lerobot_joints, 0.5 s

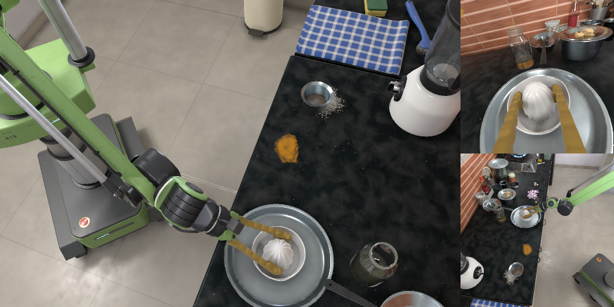R joints -27 43 141 28 37 146, 843 490 891, 58 61 -54, 73 -68 0, 63. Torso joints 208. Camera 1018 340 1768, -46 16 -87, 41 91 -6
{"j1.pos": -27.2, "j2.pos": 43.2, "j3.pos": 141.3, "j4.pos": 27.6, "j5.pos": 36.7, "j6.pos": 145.9, "grip.pos": 66, "t1.pos": 207.8}

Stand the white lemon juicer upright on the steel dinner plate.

{"j1.pos": -27.2, "j2.pos": 44.2, "j3.pos": 142.2, "j4.pos": 27.6, "j5.pos": 36.7, "j6.pos": 145.9, "grip.pos": 57, "t1.pos": 207.8}
